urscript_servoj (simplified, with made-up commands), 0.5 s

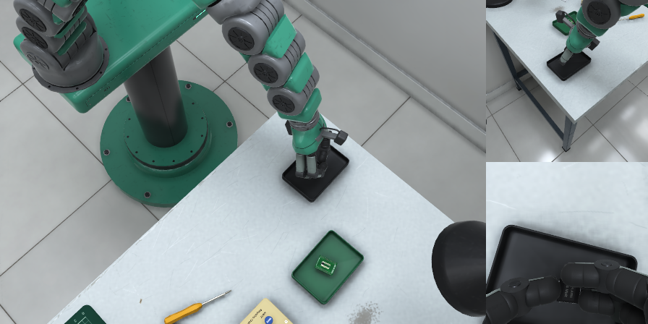R joints -15 10 -7 25 8 9 89, 671 -17 890, 40 2 -92, 31 -94 12, 6, tips 0 -13 130, 12 4 128, -12 15 131. L joints 29 -6 23 34 1 14 26, 444 191 1142, 57 -52 -64, -67 -74 0, 126, tips 0 75 145, 12 -74 147, -12 -74 147. Camera 884 -450 1963, -29 28 -92, 71 70 -1
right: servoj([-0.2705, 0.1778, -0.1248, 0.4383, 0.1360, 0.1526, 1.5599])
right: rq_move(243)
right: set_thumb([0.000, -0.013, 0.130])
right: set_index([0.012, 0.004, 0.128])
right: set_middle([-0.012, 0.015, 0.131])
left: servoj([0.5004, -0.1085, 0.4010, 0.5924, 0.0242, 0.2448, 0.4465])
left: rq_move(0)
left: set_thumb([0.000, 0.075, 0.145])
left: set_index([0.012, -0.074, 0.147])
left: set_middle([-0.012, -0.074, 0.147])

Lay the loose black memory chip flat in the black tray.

right: servoj([-0.2725, 0.1835, -0.1249, 0.4430, 0.1404, 0.1402, 1.5603])
right: rq_move(255)
right: set_thumb([0.000, -0.011, 0.129])
right: set_index([0.012, 0.006, 0.129])
right: set_middle([-0.012, 0.010, 0.129])
